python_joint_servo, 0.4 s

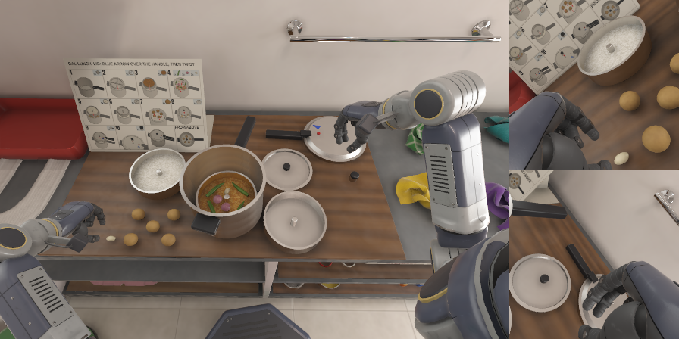R joints 62 44 -48 114 48 -99 0, 457 -284 254, 0 0 -100, 97 26 0, 15, tips 15 31 125, 24 62 125, 6 62 126, -10 41 66, -21 39 60. L joints 89 6 -52 108 32 -83 -42, 404 350 86, 3 0 -100, -98 17 -3, 15, tips 15 -26 124, 15 -67 125, 6 -43 74, -10 -40 66, -21 -39 60. Torso joints 642. Base. Head -9 54. Camera 104 -11 693, 57 -9 -81, -15 -99 0
right.servo_j([1.079, 0.771, -0.836, 1.987, 0.832, -1.725, 0.001])
right.gripper.move(0.015)
right.move_thumb(0.015, 0.031, 0.125)
right.move_index(0.024, 0.062, 0.125)
right.move_middle(0.006, 0.062, 0.126)
right.move_ring(-0.010, 0.041, 0.066)
right.move_little(-0.021, 0.039, 0.060)
left.servo_j([1.561, 0.104, -0.916, 1.880, 0.550, -1.443, -0.730])
left.gripper.move(0.015)
left.move_thumb(0.015, -0.026, 0.124)
left.move_index(0.015, -0.067, 0.125)
left.move_middle(0.006, -0.043, 0.074)
left.move_ring(-0.010, -0.040, 0.066)
left.move_little(-0.021, -0.039, 0.060)
torso.move(0.642)
base.move(0.000, 0.000, 0.000)
head.move(-0.148, 0.951)

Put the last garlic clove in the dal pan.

right.move_middle(0.006, 0.061, 0.126)
right.move_ring(-0.010, 0.041, 0.065)
right.move_little(-0.022, 0.039, 0.059)
left.servo_j([1.567, 0.063, -0.908, 1.831, 0.532, -1.392, -0.790])
left.move_thumb(0.015, -0.025, 0.124)
left.move_index(0.015, -0.068, 0.125)
head.move(-0.146, 0.951)
